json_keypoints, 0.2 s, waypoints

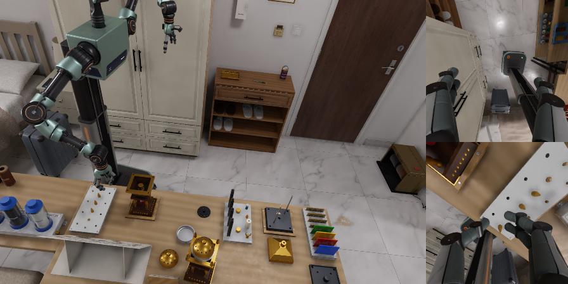R 259 -498 132, 0 0 -100, -59 -81 0, 25, tips 0 -22 145, 12 20 146, -12 21 147. L 314 325 581, 0 0 -100, 0 -100 0, 126, tips 0 75 145, 12 -74 147, -12 -74 147. Base. Camera 937 -1327 1377, -12 73 -67, 97 24 9
{"right": {"points": [259.1, -498.4, 252.2, 272.3, -480.2, 132.2, 245.9, -516.5, 132.2], "thumb": [0.0, -21.6, 145.3], "index": [11.5, 20.3, 146.2], "middle": [-11.5, 20.7, 146.5]}, "left": {"points": [314.0, 325.3, 700.9, 313.7, 252.4, 580.8, 313.7, 398.5, 581.0], "thumb": [0.0, 75.1, 145.4], "index": [11.5, -74.1, 146.5], "middle": [-11.5, -74.1, 146.5]}, "base": [0.0, 0.0, 0.000]}

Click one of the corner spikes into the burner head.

{"right": {"points": [222.6, -501.7, 218.1, 236.7, -484.1, 98.2, 208.4, -519.0, 98.1], "thumb": [0.0, -21.6, 145.2], "index": [11.5, 20.4, 146.2], "middle": [-11.5, 20.8, 146.4]}, "left": {"points": [313.6, 325.5, 700.8, 313.5, 252.6, 580.8, 313.5, 398.7, 580.9]}, "base": [0.1, 0.0, 0.000]}
